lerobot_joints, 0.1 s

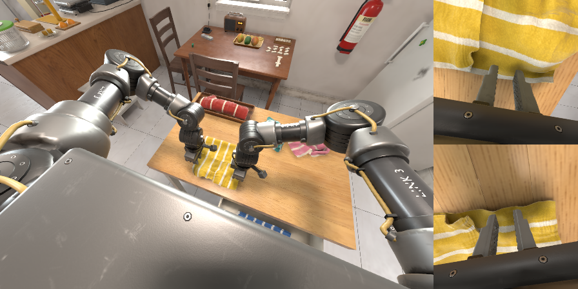R joints 81 -7 -116 97 -66 -13 104, 383 20 870, 1 0 -100, -100 0 -1, 23. L joints 83 33 -121 120 -62 -23 -96, 381 235 871, 1 0 -100, -100 0 -1, 23. Torso joints 838. Base. Camera 115 26 1520, 50 20 -84, 37 -93 0
{"right_j1.pos": 81.1, "right_j2.pos": -7.1, "right_j3.pos": -116.0, "right_j4.pos": 97.3, "right_j5.pos": -66.3, "right_j6.pos": -12.6, "right_j7.pos": 103.8, "right_grip.pos": 21, "left_j1.pos": 82.6, "left_j2.pos": 32.7, "left_j3.pos": -120.9, "left_j4.pos": 120.2, "left_j5.pos": -61.8, "left_j6.pos": -22.9, "left_j7.pos": -96.4, "left_grip.pos": 21, "t1.pos": 837.9, "forward.pos": 0.0, "left.pos": 0.0, "turn_left.pos": 0.0}

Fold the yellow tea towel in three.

{"right_j1.pos": 80.7, "right_j2.pos": -8.4, "right_j3.pos": -115.9, "right_j4.pos": 100.6, "right_j5.pos": -68.0, "right_j6.pos": -14.4, "right_j7.pos": 108.3, "right_grip.pos": 24, "left_j1.pos": 82.3, "left_j2.pos": 31.8, "left_j3.pos": -122.2, "left_j4.pos": 124.1, "left_j5.pos": -62.1, "left_j6.pos": -26.0, "left_j7.pos": -92.1, "left_grip.pos": 24, "t1.pos": 838.2, "forward.pos": 0.0, "left.pos": 0.0, "turn_left.pos": 0.0}
